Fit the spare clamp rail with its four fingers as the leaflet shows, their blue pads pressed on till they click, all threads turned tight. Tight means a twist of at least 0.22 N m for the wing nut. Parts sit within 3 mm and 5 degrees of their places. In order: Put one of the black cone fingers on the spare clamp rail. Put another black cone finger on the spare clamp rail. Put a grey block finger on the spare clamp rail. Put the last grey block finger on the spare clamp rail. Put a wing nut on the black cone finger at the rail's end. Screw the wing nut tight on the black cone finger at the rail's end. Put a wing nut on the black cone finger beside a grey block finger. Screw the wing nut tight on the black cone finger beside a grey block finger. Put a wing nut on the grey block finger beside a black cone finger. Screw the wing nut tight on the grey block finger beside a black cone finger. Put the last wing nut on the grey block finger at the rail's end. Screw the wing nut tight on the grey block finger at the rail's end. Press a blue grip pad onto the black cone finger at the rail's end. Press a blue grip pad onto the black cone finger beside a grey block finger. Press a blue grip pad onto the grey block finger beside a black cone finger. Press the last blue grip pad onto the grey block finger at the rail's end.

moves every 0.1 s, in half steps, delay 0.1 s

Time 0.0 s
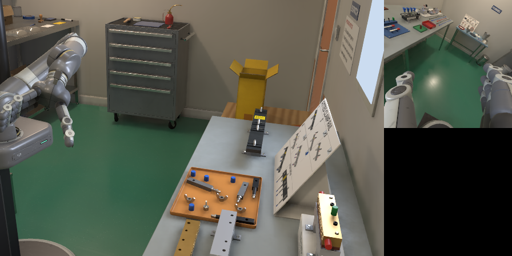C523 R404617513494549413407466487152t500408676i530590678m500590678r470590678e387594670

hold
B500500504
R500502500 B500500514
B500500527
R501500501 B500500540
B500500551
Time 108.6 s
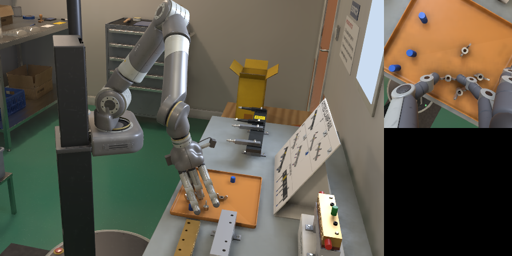C523 R518675543531595508524500403037t500469676i530622660m500529678r470621660e489552618

Rt500504499m500493498r500503497
Rt500513495i500499500m500479492r500500499
Rt500522492i500496504m500465485r500496503
Rt500525490i500493506m500462483r500494505
Rt500525490i500493505m500462483r500494504
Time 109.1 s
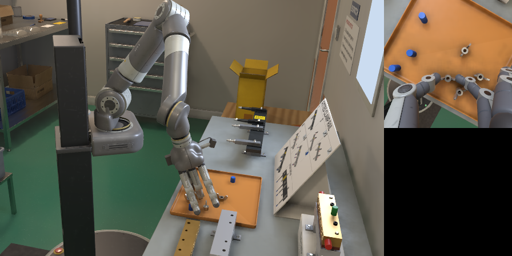C523 R518675543531595508524500403033t500471675i530617664m500527677r470614666e489552618

Ri500493505r500496503
Ri500493505r500496502
Ri500493505r500494504
R499496499
R497476500i500499501r500493504
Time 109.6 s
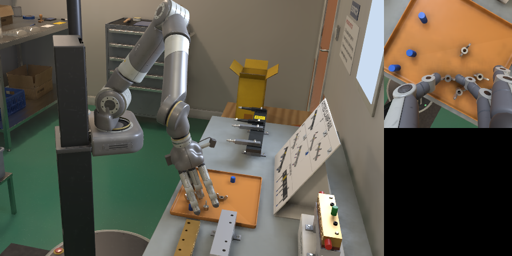C523 R518675543531595507524499403032t500471675i530607671m500527677r470609669e488552618

R500452503
R504432513
R510424526r500495502
R520428547e422462540
R528438565r500494503e393456526
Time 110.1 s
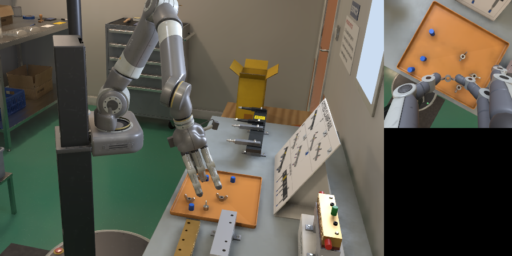C523 R520657549531595507524499403032t500471675i530606672m500527677r470600674e474544627

R532454575r500495502e377458503
R534468580e375468483
R540476586e388482471
R542482595503498500500
R544488596
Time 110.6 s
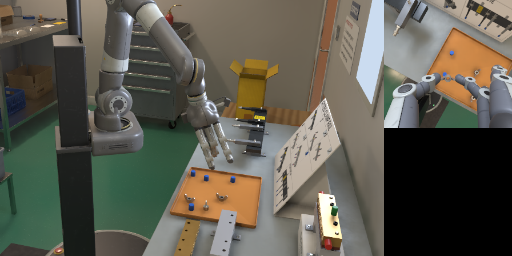C523 R531648572531595508525500403032t500471675i530606672m500527677r470595676e442536622

R542492598500498500500
R542494598
R542492598501498499500
R543492599
R542494598
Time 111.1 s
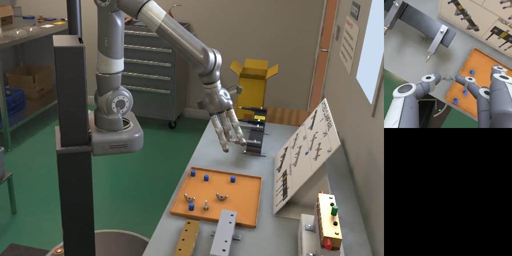C523 R543646600530595508526500404032t500471675i530606672m500527677r470595676e438536621

R542494598501498499500
R544494596
R542492598
R542492598501498499500
R542492598
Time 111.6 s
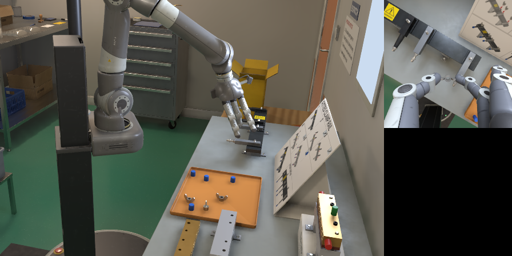C523 R555645627530595508528500404032t500471675i530606672m500527677r470595676e445536628

R544494596501498499500
R542494595
R541494596501498499500
R542492598
R544492596501498499500
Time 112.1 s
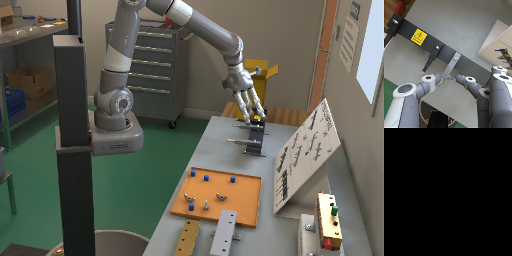C523 R568643655530595509529500404032t500471675i530606672m500527677r470595676e456538641

R542494598
R544494596
R544494596501498499500
R544494596
R541498593501498499500
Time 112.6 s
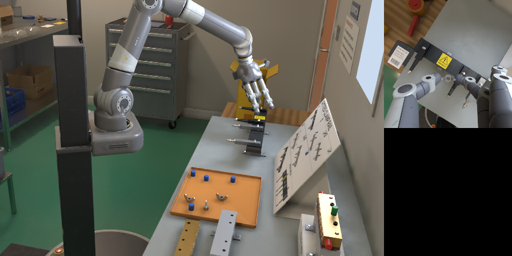C523 R580641682530595510530500405032t500471675i530606672m500527677r470595676e467545656

R538502590
R534506580
R528512562
R516518534
R505522514e509516522
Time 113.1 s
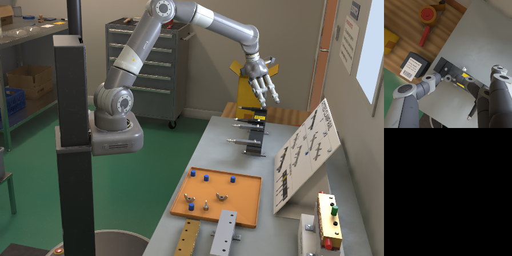C523 R589645702530595510531500405032t500471675i530606672m500527677r470595676e476553667

R501518504e504510513
R499510501e504504504
Re501500501
R497500497
hold
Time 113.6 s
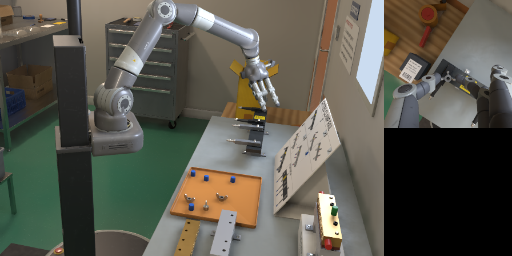C523 R589647702530595510531501405032t500471675i530606672m500527677r470595676e476554669

hold
hold
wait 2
R504504502497500500500
R510510505496500501500
R511514506
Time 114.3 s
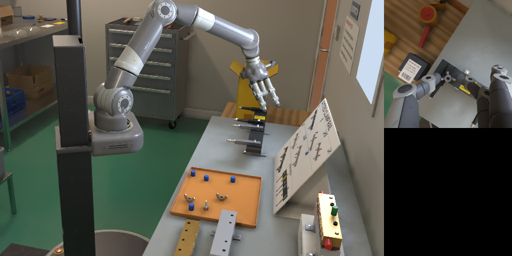C523 R590648703530595509531499405032t500471675i530606672m500527677r470595676e477556671

R506512503
R503508500499500499500
R500508500
R500508500
R499508499
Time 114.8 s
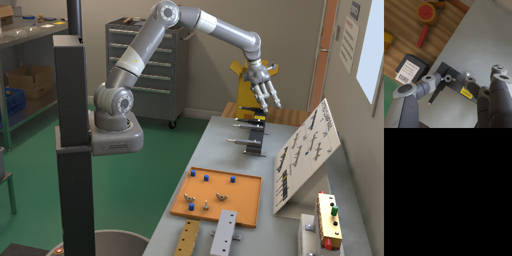C523 R591652703530595508531498405032t500471675i530606672m500527677r470595676e479558672

R499506499
R497506500
R497504500
R497504500
hold
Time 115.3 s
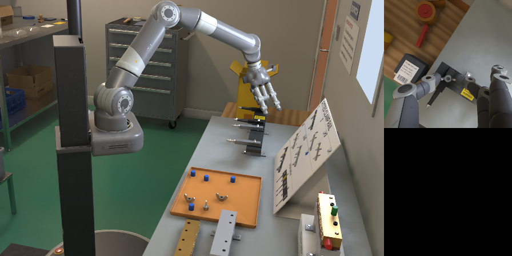C523 R591653703530595508531498405032t500472675i530606672m500527677r470595676e479558673

hold
R499498499t500512496m500480493
Rt500499500i500501500m500499500
R499498499t500499500m500501500
Rt500498500m500502500
Rt500497500i500500501m500503500
Rt500494500i500505497m500506500r500509496
